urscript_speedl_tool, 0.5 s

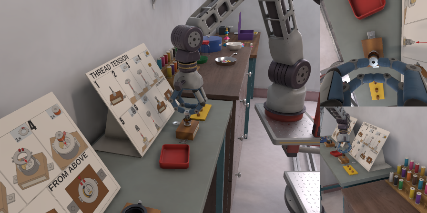R 73 408 838, 1 100 0, -89 1 45, 16, tips 18 -16 130, 18 16 130, -18 6 128, -18 -6 128. Base. Camera 484, -3 41 91, 100 7 0

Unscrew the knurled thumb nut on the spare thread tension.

speedl(in_tool([0.017, 0.031, 0.000, -0.01, -0.01, -2.04]), a=5)
rq_move(253)
set_thumb([0.000, 0.000, 0.000])
set_index([0.000, 0.000, 0.000])
set_middle([0.000, 0.000, 0.000])
set_ring([0.000, 0.000, 0.000])
set_base([0.000, 0.000, 0.000])
